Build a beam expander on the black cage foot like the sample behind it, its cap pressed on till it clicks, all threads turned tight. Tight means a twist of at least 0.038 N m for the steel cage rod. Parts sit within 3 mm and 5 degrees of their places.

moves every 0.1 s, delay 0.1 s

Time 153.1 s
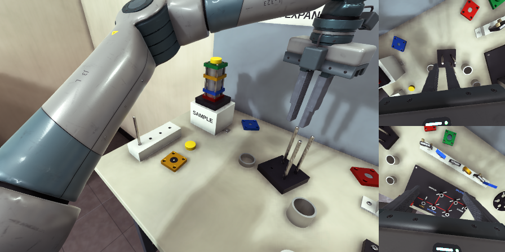C535 R616538263500600500591500460128e624476178 L563554340500600500550500414020e480506348 E523535

L432490510500495500500e434484507
L429497510500495500500e431492508
L428499509500495500500e431500507
L428500510500495500500e432505506
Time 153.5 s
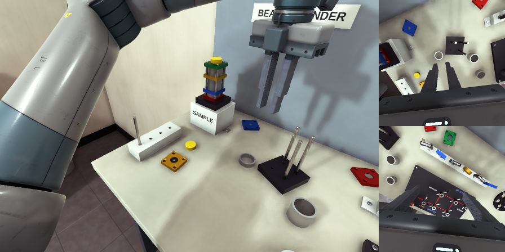C535 R616538263500600500591500460128e625476178 L546548343501600500555500417023e460500350 E523535

L427500510500495501500e433508503
L427499510499495501500e434510500
L427499510499495501500e434512497
L428499510499495500500e435513494
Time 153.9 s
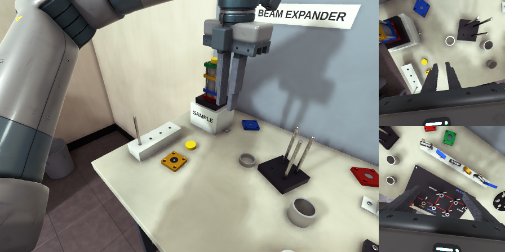C535 R616538263500600500591500460128e625476178 L520548347501600501560500420023e437502351 E523535

L428500510500495501500e436514491
L428500510500495501500e437514487
L428500510500495501500e436508479
L428499510500495501500e437509476
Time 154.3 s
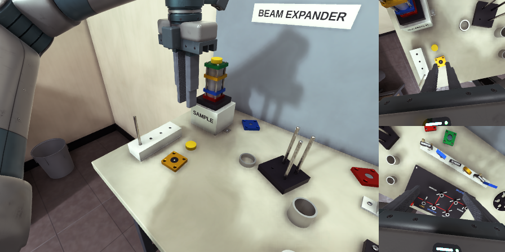C535 R616538263500600500591500460128e625476178 L497548351501600500565500424023e415506349 E523535

L430503509500494500500e441514476
L433510509500495500500e445523479
L444518507500496501500
L462525505500497501500
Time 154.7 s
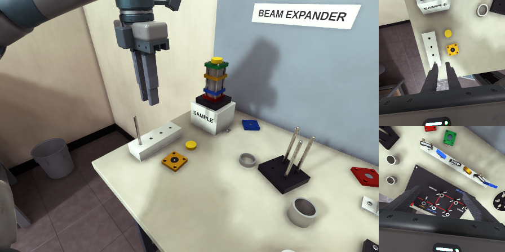C535 R616537263500600500591500460128e625476178 L474549355501600500569500428023e394511341 E523535

L480523502
L492515500
hold
hold
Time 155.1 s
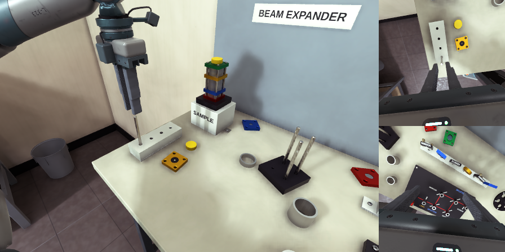C535 R616538263500600500591500460128e626476178 L464557357500600500571500430023e386518338 E523535

hold
L500509500
L500520500
L500532500
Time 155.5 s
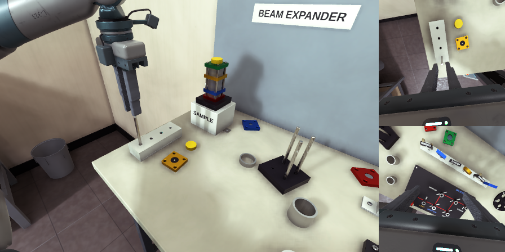C535 R616538263500600500591500460128e625476178 L464558357500600500571500430023e386518338 E523535

L500537500e494515501
L500534500
L500526499
L500515499
